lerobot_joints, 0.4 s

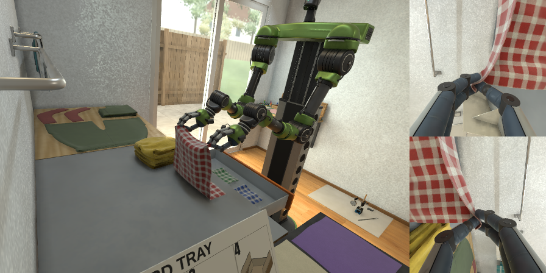R joints -19 18 97 -12 -78 18, 739 -64 1068, 98 0 -20, 20 0 98, 0, tips 0 -4 145, 12 3 148, -12 2 147. L joints -7 15 101 -5 -77 6, 739 168 1068, 98 0 -20, -20 1 -98, 0, tips 0 2 145, 12 -3 147, -12 -5 147. Torso joints 678. Base. Camera 1238 724 1382, -59 -72 -36, -80 59 12
{"right_j1.pos": -19.2, "right_j2.pos": 17.9, "right_j3.pos": 96.7, "right_j4.pos": -12.1, "right_j5.pos": -77.9, "right_j6.pos": 18.0, "right_grip.pos": 0, "right_thumb_x.pos": 0.0, "right_thumb_y.pos": -3.8, "right_thumb_z.pos": 145.3, "right_index_x.pos": 11.5, "right_index_y.pos": 3.3, "right_index_z.pos": 148.0, "right_middle_x.pos": -11.5, "right_middle_y.pos": 2.3, "right_middle_z.pos": 146.8, "left_j1.pos": -6.7, "left_j2.pos": 14.5, "left_j3.pos": 101.4, "left_j4.pos": -4.5, "left_j5.pos": -77.4, "left_j6.pos": 5.9, "left_grip.pos": 0, "left_thumb_x.pos": 0.0, "left_thumb_y.pos": 2.0, "left_thumb_z.pos": 144.6, "left_index_x.pos": 11.5, "left_index_y.pos": -3.4, "left_index_z.pos": 146.9, "left_middle_x.pos": -11.5, "left_middle_y.pos": -4.6, "left_middle_z.pos": 146.9, "t1.pos": 678.3, "forward.pos": 0.0, "left.pos": 0.0, "turn_left.pos": 0.0}

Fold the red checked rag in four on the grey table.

{"right_j1.pos": -18.0, "right_j2.pos": 21.9, "right_j3.pos": 89.4, "right_j4.pos": -10.3, "right_j5.pos": -78.0, "right_j6.pos": 17.3, "right_grip.pos": 0, "right_thumb_x.pos": 0.0, "right_thumb_y.pos": 28.3, "right_thumb_z.pos": 122.6, "right_index_x.pos": 11.5, "right_index_y.pos": -24.7, "right_index_z.pos": 131.0, "right_middle_x.pos": -11.5, "right_middle_y.pos": -23.1, "right_middle_z.pos": 131.3, "left_j1.pos": -6.2, "left_j2.pos": 18.7, "left_j3.pos": 94.1, "left_j4.pos": -3.6, "left_j5.pos": -78.2, "left_j6.pos": 5.6, "left_grip.pos": 0, "left_thumb_x.pos": 0.0, "left_thumb_y.pos": -27.9, "left_thumb_z.pos": 123.7, "left_index_x.pos": 11.5, "left_index_y.pos": 22.8, "left_index_z.pos": 131.1, "left_middle_x.pos": -11.5, "left_middle_y.pos": 21.2, "left_middle_z.pos": 131.3, "t1.pos": 678.3, "forward.pos": 0.0, "left.pos": 0.0, "turn_left.pos": 0.0}
